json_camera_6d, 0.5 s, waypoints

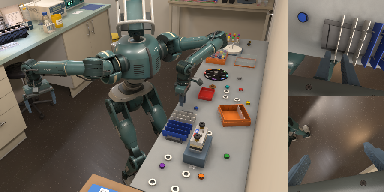R -498 46 1291, 5 83 55, -82 35 -46, 110. L 205 34 1411, 5 83 56, -44 52 -73, 22. Base. Camera 915, -5 -83 -55
{"right": {"position": [-0.498, 0.046, 1.291], "rotation": [0.573, 0.427, -0.699, -0.818, 0.349, -0.457], "gripper": 0.110}, "left": {"position": [0.205, 0.034, 1.411], "rotation": [0.898, 0.209, -0.388, -0.438, 0.519, -0.734], "gripper": 0.022}, "base": [0.000, 0.000, 0.000]}

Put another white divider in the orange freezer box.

{"right": {"position": [-0.497, 0.046, 1.291], "rotation": [0.573, 0.427, -0.699, -0.818, 0.349, -0.458], "gripper": 0.110}, "left": {"position": [0.198, 0.046, 1.418], "rotation": [0.912, 0.191, -0.362, -0.406, 0.526, -0.747], "gripper": 0.022}, "base": [0.000, 0.000, 0.000]}
